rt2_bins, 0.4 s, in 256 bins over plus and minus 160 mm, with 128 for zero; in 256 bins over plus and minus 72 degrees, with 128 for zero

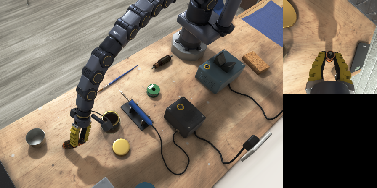R 656 115 78, 44 29 -85, 87 7 48, 17. Camera 767 458 852, -41 -38 -83, -76 65 8

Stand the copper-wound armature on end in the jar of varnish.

0 137 112 168 177 156 99 232
